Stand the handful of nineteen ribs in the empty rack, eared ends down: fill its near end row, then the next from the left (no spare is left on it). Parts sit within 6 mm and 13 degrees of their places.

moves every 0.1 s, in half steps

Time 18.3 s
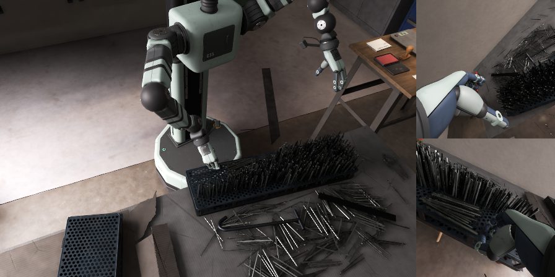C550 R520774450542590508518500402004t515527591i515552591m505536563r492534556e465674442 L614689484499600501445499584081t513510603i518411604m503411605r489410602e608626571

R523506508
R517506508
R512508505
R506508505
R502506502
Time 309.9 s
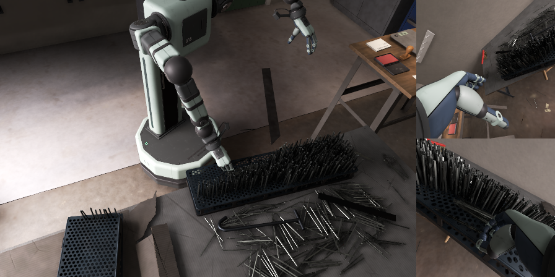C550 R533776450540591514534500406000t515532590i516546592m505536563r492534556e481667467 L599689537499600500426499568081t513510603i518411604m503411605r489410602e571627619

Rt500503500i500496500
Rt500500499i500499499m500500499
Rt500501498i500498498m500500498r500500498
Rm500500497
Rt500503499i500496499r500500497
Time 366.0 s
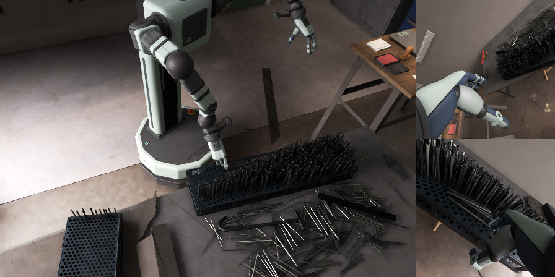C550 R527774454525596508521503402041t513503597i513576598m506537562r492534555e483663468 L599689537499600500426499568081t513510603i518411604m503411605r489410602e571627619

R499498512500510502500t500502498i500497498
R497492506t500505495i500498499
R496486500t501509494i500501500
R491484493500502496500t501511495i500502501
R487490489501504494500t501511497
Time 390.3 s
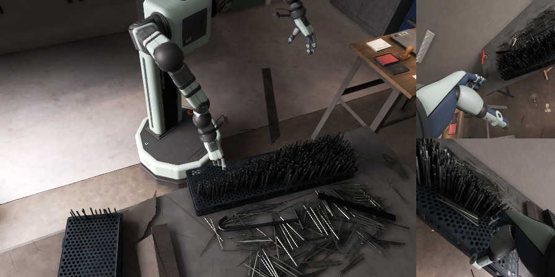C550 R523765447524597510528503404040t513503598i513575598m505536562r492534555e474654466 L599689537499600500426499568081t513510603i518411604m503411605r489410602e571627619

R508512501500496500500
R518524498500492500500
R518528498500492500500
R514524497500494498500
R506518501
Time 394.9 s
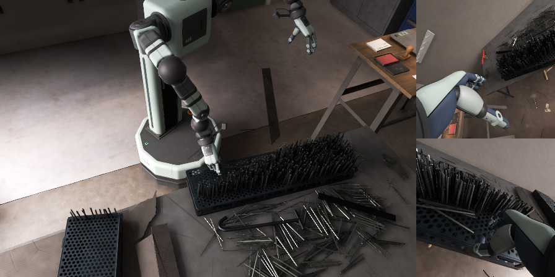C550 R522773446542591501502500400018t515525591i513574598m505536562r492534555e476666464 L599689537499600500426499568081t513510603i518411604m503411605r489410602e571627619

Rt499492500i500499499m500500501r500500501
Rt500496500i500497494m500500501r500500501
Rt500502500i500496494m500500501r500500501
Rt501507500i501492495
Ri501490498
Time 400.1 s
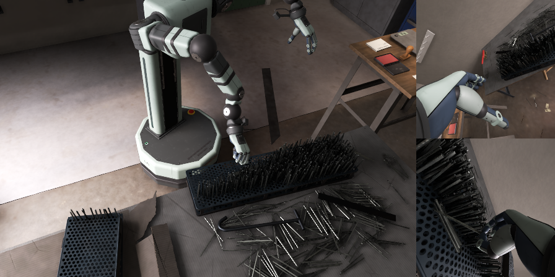C550 R540756439483592465554479419000t514532591i516545592m505537557r492535551e500658485 L599689537499600500426499568081t513510603i518411604m503411605r489410602e571626619

R524478500482478524500
R526480505482478524500
R525482507483478527500
R518474504484478525500
R498450498484480523500
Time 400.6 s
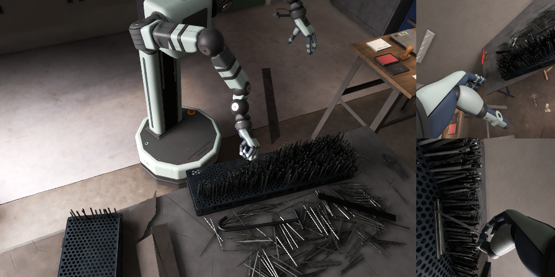C550 R546749440472580447573482435000t514532591i516545592m505537557r492535551e507658494 L599689537499600500426499568081t513510603i518411604m503411605r489410602e571626619

R475426491486482521500
R455412486488484519500
R441412482490486515500
R426424477491490513500
R413444469493492509500e444440480
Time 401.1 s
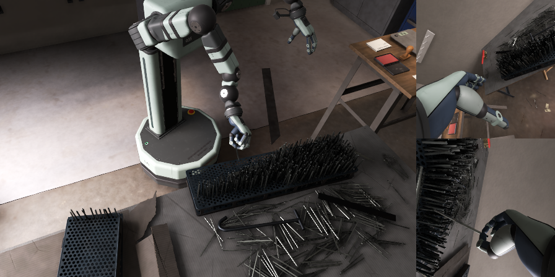C550 R532728435468569435583487446000t514532591i516545592m505537557r492535551e499639496 L599689537499600500426499568081t513510603i518411604m503411605r489410602e571626619

R403468462495494506500
R397486460498498504500
R395494460500498504500
R395498460
R395498460
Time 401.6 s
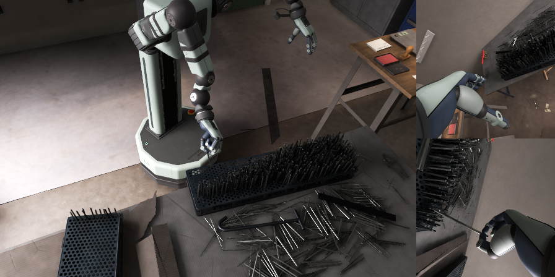C550 R505725424468567433585489449000t514532591i516545592m505537557r492535551e483630487 L599689537499600500426499568081t513510603i518411604m503411605r489410602e571627619

R398498458500500502500
R398498458500498502500
R397498460
R397496460498498500500
R397496460
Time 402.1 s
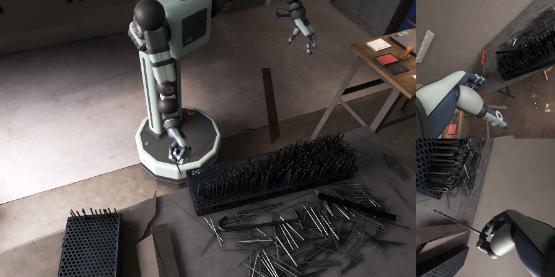C550 R478725413468566432586490450000t514532591i516545592m505537557r492535551e461626478 L599689537499600500426499568081t513510603i518411604m503411605r489410602e571627619

R398496458498498502500
R400498458
R400498458498496502500
R399496460
R397496460
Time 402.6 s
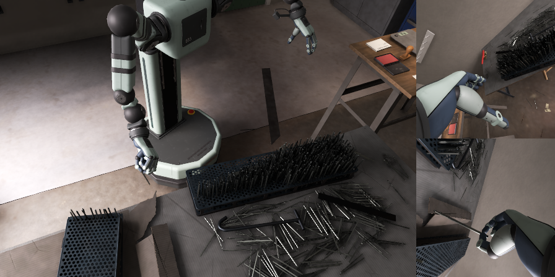C550 R451724402468564431587491451000t514532591i516545592m505537557r492535551e442629474 L598689537499600500426499568081t513510603i518411604m503411605r489410602e571627619

R400496458498498500500
R398496458498498502500
R397496460498498502500e445530491
R397496460498498502500e445534491
R397496460498498502500e447538491
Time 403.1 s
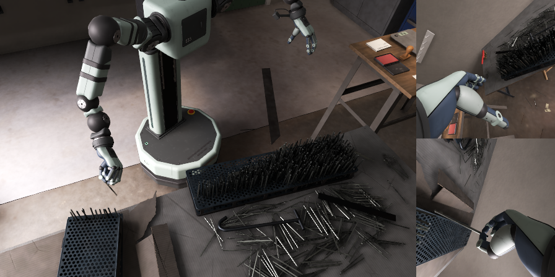C550 R424723390468563429588492453000t514532591i516545592m505537557r492535551e427637471 L598689537499600500426499568081t513510603i518411604m503411605r489410602e571627619

R397496460
R397498460498500502500
R400496458
R401496460498498502500
R413496465498498502500
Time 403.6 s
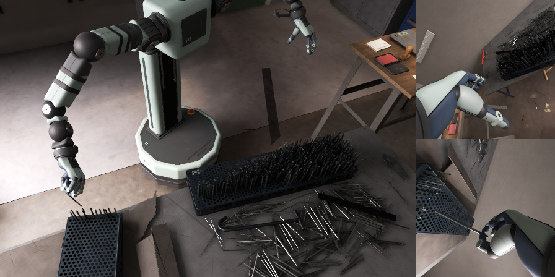C550 R398723380468562428589493455000t514532591i516545592m505537557r492535551e414650469 L598689537499600500426499568081t513510603i518411604m503411605r489410602e571627619

R428496475
R453496483498500502500t501503498i500497498
R475496491i500497499
R488496495
R492496497t501502499
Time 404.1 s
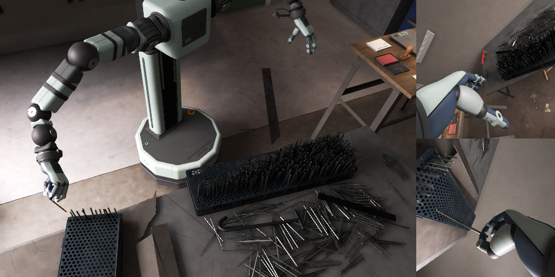C550 R389723376468561428589493455000t515532591i516545592m505537557r492535551e407659470 L598689537499600500426499568081t513510603i518411604m503411605r489410602e571627619

hold
hold
hold
hold
R500496504
hold
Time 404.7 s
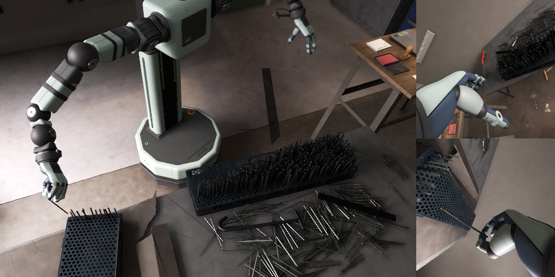C550 R388723376468561428589493455000t515532591i516545592m505537557r492535551e407660470 L598689537499600500426499568081t513510603i518411604m503411605r489410602e571627619

R498502502500500502500
R496512502502500504500
R492522503503498506500
R488526501505498509500
R486534503507498509500
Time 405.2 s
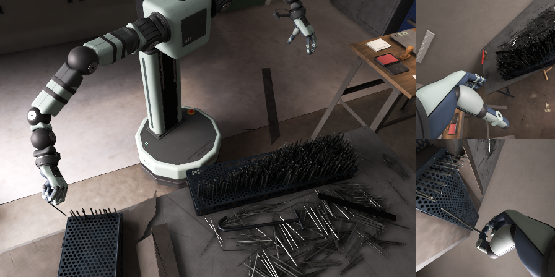C550 R386728375465561429590499455000t515532591i516545592m505537557r492535551e406663469 L598689537499600500426499568081t513510603i518411604m503411605r489410602e571627619

R487538505505498509500
R491536507505500509500
R495530508503500506500
R499528510502500504500
R501528510502500504500
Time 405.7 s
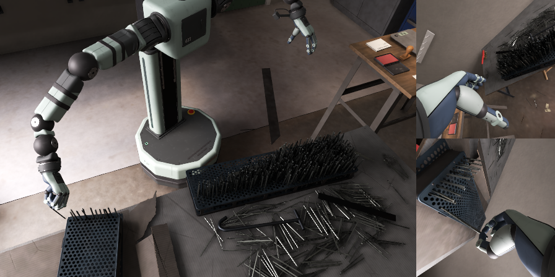C550 R385737377462562431590506456000t515532591i516545592m505537557r492535551e405668469 L598689537499600500426499568081t513510603i518411604m503411605r489410602e571627619

R503524510
R503522512
R503518512
R503512508
R501506506
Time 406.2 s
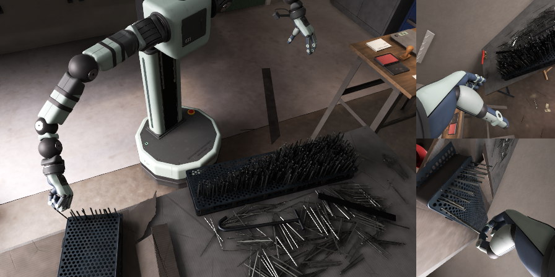C550 R385743378461562432589507456000t515532591i516545592m505537557r492535551e404670469 L598689537499600500426499568081t513510603i518411604m503411605r489410602e571627619

hold
R502498504500498500500
hold
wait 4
R500496504
hold
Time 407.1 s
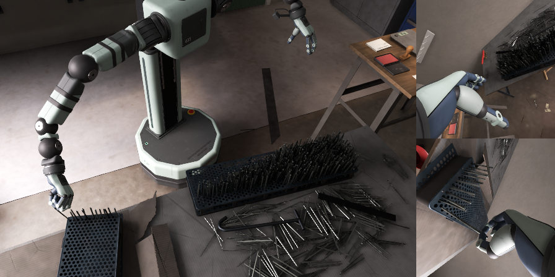C550 R385743379462562431590507457000t515532591i516545592m505537557r492535551e404670469 L598689537499600500426499568081t513510603i518411604m503411605r489410602e571627619

hold
hold
R499498506502500500500
R497500508506500501500
R499502506506500501500
R500504502504500502500
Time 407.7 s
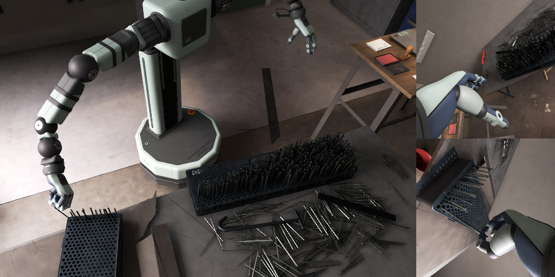C550 R385743380462564433590509457000t515532591i516545592m505537557r492535551e405670469 L598689537499600500426499568081t513510603i518411604m503411605r489410602e571627619

R500508502
R500508502
R500508502t499502499i501497498
R500506502
hold
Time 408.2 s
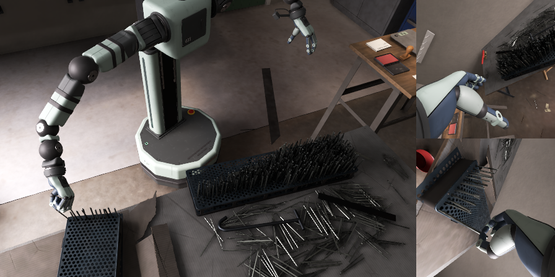C550 R385746379461564434590510457000t515532591i516545592m505537557r492535551e404672469 L598689537499600500426499568081t513510603i518411604m503411605r489410602e571627619

hold
hold
hold
hold
R500492504500500498500
R498484504
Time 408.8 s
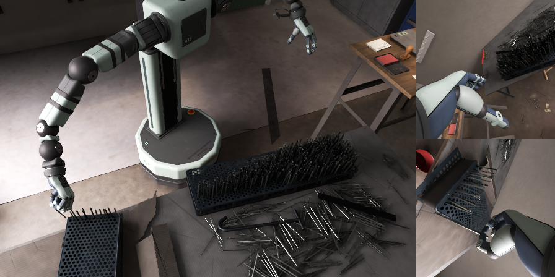C550 R385746379461564434590510457000t514532591i516545592m505537557r492535551e404672469 L598689537499600500426499568081t513510603i518411604m503411605r489410602e571627619

R498480504498500498500
R498482504498500496500
R500488502496500496500
R500494502496502496500
R500498502496502496500
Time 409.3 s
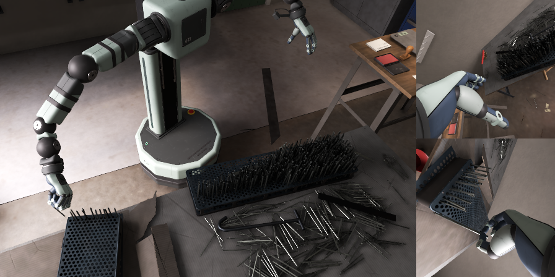C550 R385743379463564433590506456000t514532591i516545592m505537557r492535551e404671470 L598689537499600500426499568081t513510603i518411604m503411605r489410602e571627619

R500498502498500496500
R502498502498500496500
R502498504496500496500
R502498502496500496500
R500498502496500496500
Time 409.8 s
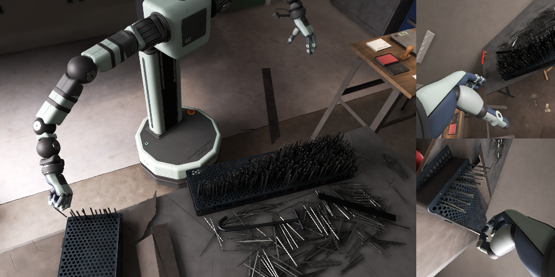C550 R385743379466564431590501456000t514532591i516545592m505537557r492535551e402673470 L598689537499600500426499568081t513510603i518411604m503411605r489410602e571627619

R500498502497502494500
hold
R502496502496500496500
R502496502496500496500
R502498502498500496500
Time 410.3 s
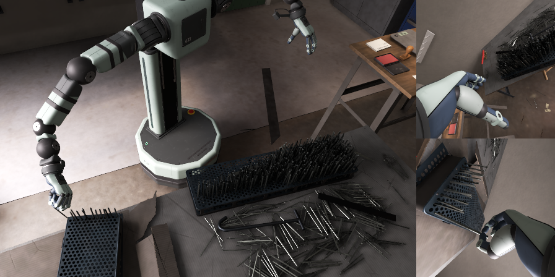C550 R385743379468564430590496456000t514532591i516545592m505537557r492535551e401674471 L598689537499600500426499568081t513510603i518411604m503411605r489410602e571627619

R502498502498500496500
hold
Rt501503499
hold
hold
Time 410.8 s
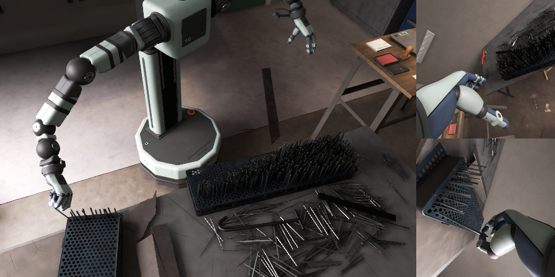C550 R386743379469564430589494456000t514532591i516545592m505537557r492535551e400675472 L598689537499600500426499568081t513510603i518411604m503411605r489410602e571627619

hold
R500500504
R499504506502500500500
R499508506
R500510504
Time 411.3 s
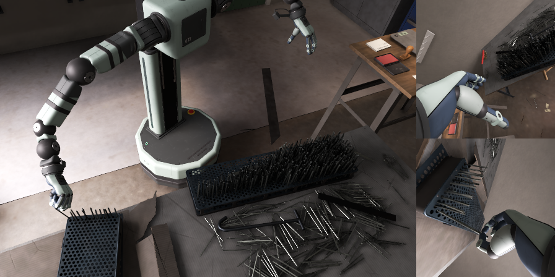C550 R386745379469565430589495455000t515532591i516545592m505537557r492535551e400676472 L598689537499600500426499568081t513510603i518411604m503411605r489410602e571627619

R500508504
R500506504
hold
hold
R500500502
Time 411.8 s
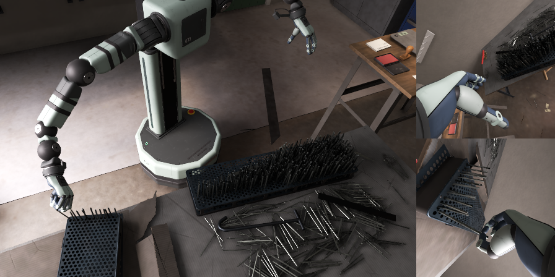C550 R385746379469565430589495455000t515532591i516545592m505537557r492535551e399677472 L598689537499600500426499568081t513510603i518411604m503411605r489410602e571627619

hold
hold
hold
R497494506
R495492510
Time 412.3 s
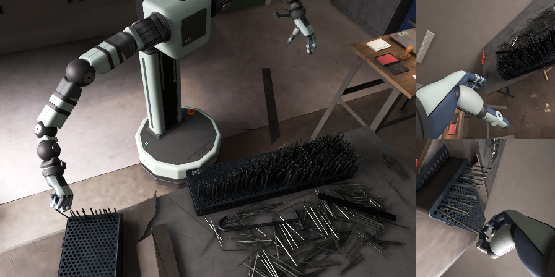C550 R385746380469565430589495455000t515532591i516544591m505537557r492535551e399678472 L598689537499600501426499568081t513510603i518411604m503411605r489410602e571627619

R493490509
R493490509
R493492507i500499500
R493492507
hold
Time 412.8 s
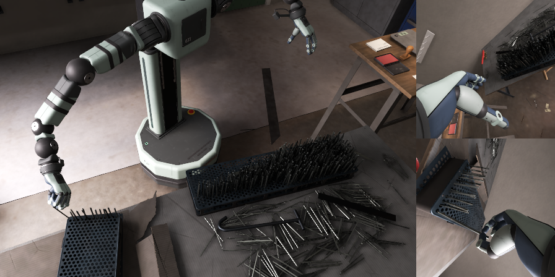C550 R383745381469565430589495456000t515532591i516545592m505537557r492535551e400676472 L598689537499600500426499568081t513510603i518411604m503411605r489410602e571627619

R498496504t501504498i500498499
hold
hold
R500496504
hold
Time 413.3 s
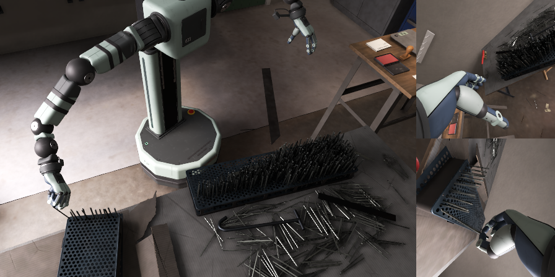C550 R383745381469565430589495456000t515532591i516545592m505537557r492535551e400676472 L598689537499600500426499568081t513510603i518411604m503411605r489410602e571627619

hold
hold
R497498508
R495500510
R497502506
R500504498
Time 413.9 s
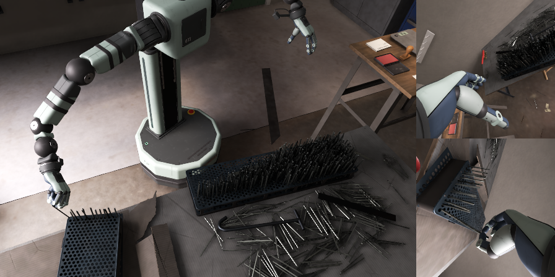C550 R383745382469565430589495456000t515532591i516545592m505537557r492535551e399676472 L598689537499600500426499568081t513510603i518411604m503411605r489410602e571627619

R503506494
R503506494
R502504498
R502502502
R502498504
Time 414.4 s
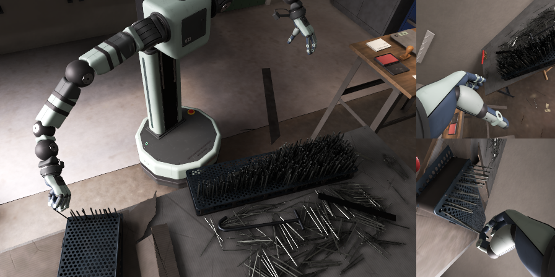C550 R383747381469565430589495455000t515532591i516545592m505537557r492535551e398679473 L598689537499600500426499568081t513510603i518411604m503411605r489410602e571627619

hold
R500498504
hold
hold
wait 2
R502496502500500502500
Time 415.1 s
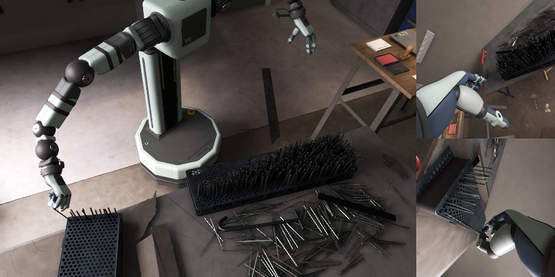C550 R383747381469565430589495455000t515532591i516545592m505537557r492535551e398679473 L598689537499600500426499568081t513510603i518411604m503411605r489410602e571627619

hold
R502498502502500504500
R502498504
hold
R502498502500500502500
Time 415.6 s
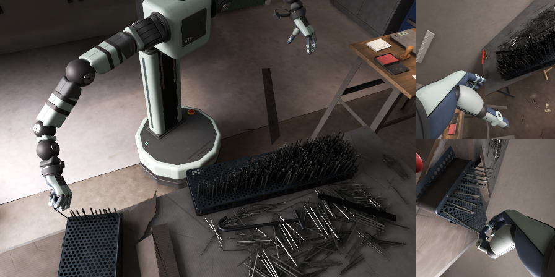C550 R383747381467565431589497455000t515532591i516545592m505537557r492535551e399678473 L598689537499600500426499568081t513510603i518411604m503411605r489410602e571627619

R504498502
R504498502500500502500
R502496502500500502500
R502496502500500502500
R502498502500500502500
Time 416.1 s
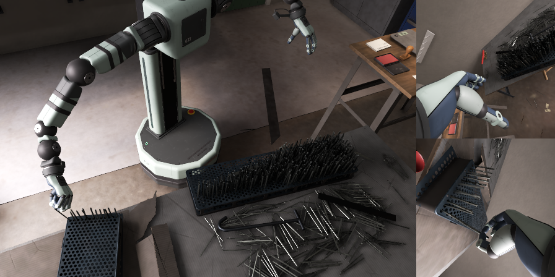C550 R384747381466564431590499456000t515532591i516545592m505537557r492535551e400677472 L598689537499600500426499568081t513510603i518411604m503411605r489410602e571627619

R502498502502500502500
R502498502502500502500
R502496502500500502500
R502498504500500502500
R502496504500500504500
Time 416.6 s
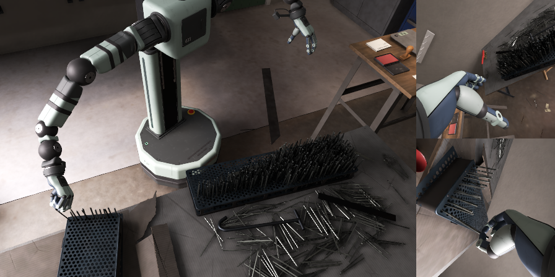C550 R384748381465564431590501456000t515532591i516545592m505537557r492535551e401676471 L598689537499600500426499568081t513510603i518411604m503411605r489410602e571627619

R502496502
R504498502500500502500e496498504
R502500502500500502500
R502498502
R502496502502500502500
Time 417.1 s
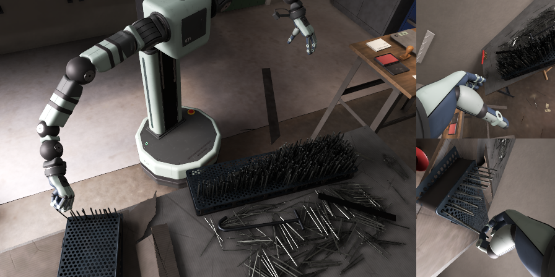C550 R385748380464563431589503456000t515532591i516545592m505537557r492535551e401674471 L598689537499600500426499568081t513510603i518411604m503411605r489410602e571627619

R504496502502500502500
hold
R502498502500500502500
R502498502500500504500
R502500502
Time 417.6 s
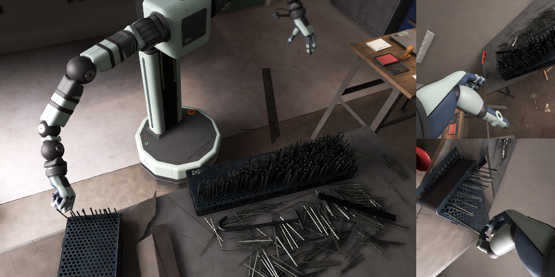C550 R385748380462563432589506456000t515532591i516545592m505537557r492535551e402673471 L598689537499600500426499568081t513510603i518411604m503411605r489410602e571627619

R502502504
R502506504
R502510504
R500510504
R499508506
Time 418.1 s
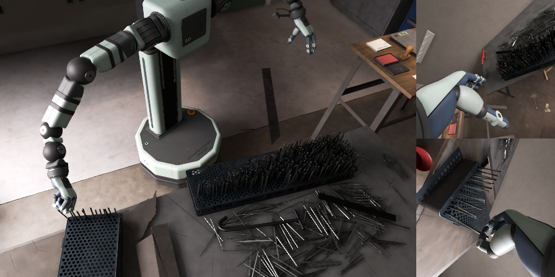C550 R386750381462563432589506455000t515532591i516545592m505537557r492535551e401675471 L598689537499600500426499568081t513510603i518411604m503411605r489410602e571627619

R500504504
R502502504
hold
R500498502
hold
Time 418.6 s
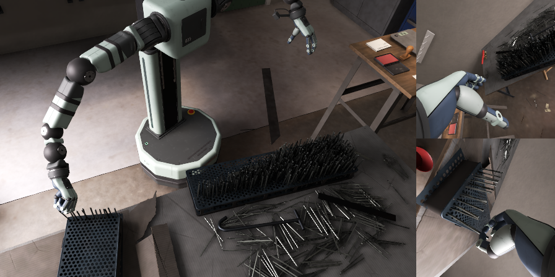C550 R386751381462563432589506455000t515532591i516545592m505537557r492535551e401676471 L598689537499600500426499568081t513510603i518411604m503411605r489410602e571627619

hold
R501500506496500502500
R503504510494500501500
R503506512492500501500
R503506512490500501500
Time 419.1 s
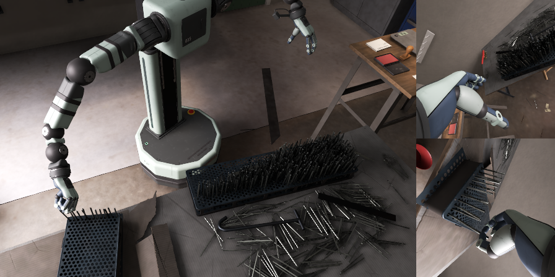C550 R386752382461560430589505455000t515532591i516545592m505537557r492535551e400676472 L598689537499600500426499568081t513510603i518411604m503411605r489410602e571627619

R501508512490500501500
R503508512490500501500
R503506512492500501500
R503504510492500501500
hold
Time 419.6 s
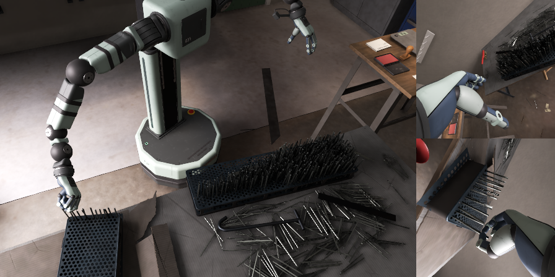C550 R386755384460553425589503455000t515532591i516545592m505537557r492535551e399678473 L598689537499600500426499568081t513510603i518411604m503411605r489410602e571627619

hold
hold
hold
Rt500502499
R500498502t500501500i500499500
Rt500499500i500501500
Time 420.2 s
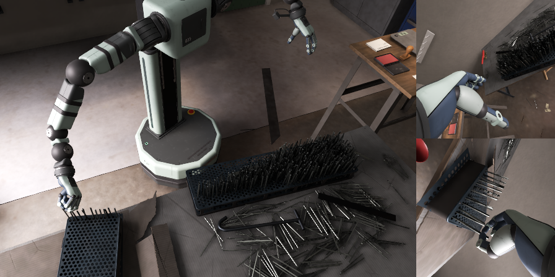C550 R386755384460553425589503455000t515532591i516545592m505537557r492535551e399678473 L598689537499600500426499568081t513510603i518411604m503411605r489410602e571627619

hold
Rt500498500i500502500
Rt500496500i499505500m500500502r500500502
Rt500493500i499507500m500500503r500499503
Rt500494499i499507499m500500504r500499504
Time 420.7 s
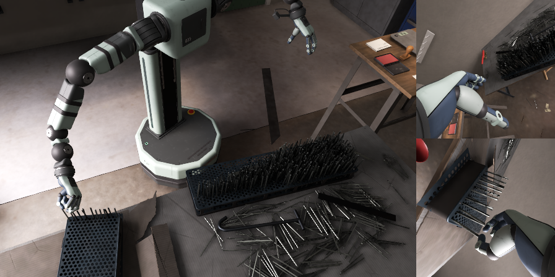C550 R386755384460553425589503455004t515527591i515551592m505537559r492534553e399678473 L598689537499600500426499568081t513510603i518411604m503411605r489410602e571627619

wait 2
Rm500500501r500500501
Rm500500501
hold
R500494502
R500490502
R500484504
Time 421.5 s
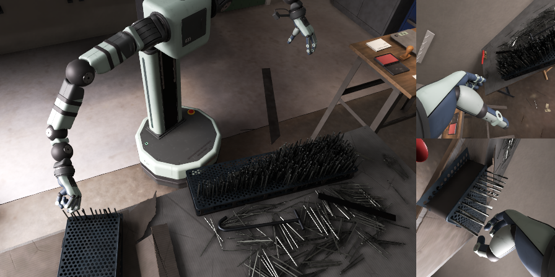C550 R387754384461553425589502455008t515525590i515554591m505537562r492534555e399678473 L598689537499600500426499568081t513510603i518411604m503411605r489410602e571627619

R500480504
R500484502
hold
hold
R503482508t500498500i500502500
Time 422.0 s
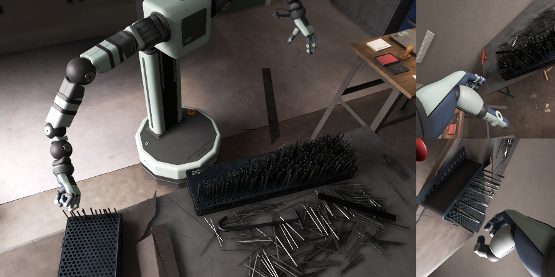C550 R387752384461553425589503455008t515525590i515554591m505537562r492534555e401675471 L598689537499600500426499568081t513510603i518411604m503411605r489410602e571627619

R508462517t499494501i499505500
R530448527502502496500t499492501i499509500
R551448537507506493500t498489501i498511500
R574462545513512487500t498489501i499511500e559414488
R592482547516514481500t499489504i499511505e553424497
